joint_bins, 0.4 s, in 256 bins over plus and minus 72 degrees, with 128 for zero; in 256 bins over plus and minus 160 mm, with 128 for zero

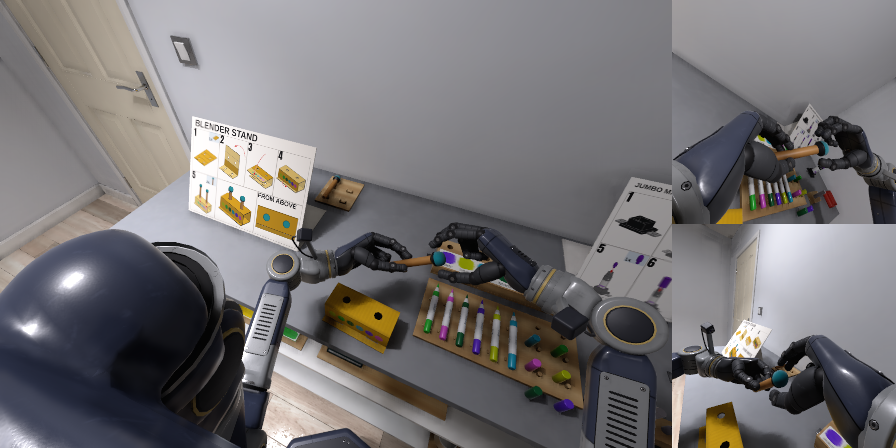R joints 12 27 -26 98 77 -70 -20, 450 65 246, -14 75 -65, 56 60 57, 39, tips 15 20 125, 23 74 125, 6 74 125, -10 40 66, -22 39 60. L joints 19 -8 7 106 87 -68 9, 440 129 196, 17 -98 0, -98 -17 0, 9, tips 15 -33 125, 24 -57 126, 6 -58 126, -10 -43 56, -22 -42 51. Torso joints 632. Base. Head 36 47. Camera 98 47 653, 56 40 -73, 58 -81 0

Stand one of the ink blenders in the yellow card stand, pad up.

128 128 128 128 128 128 128 64 128 130 128 128 124 128 128 124 128 128 128 128 128 128 128 128 128 128 128 128 128 128 0 128 128 128 128 128 128 128 128 128 128 128 128 128 128 128 128 128 128 128 128 128
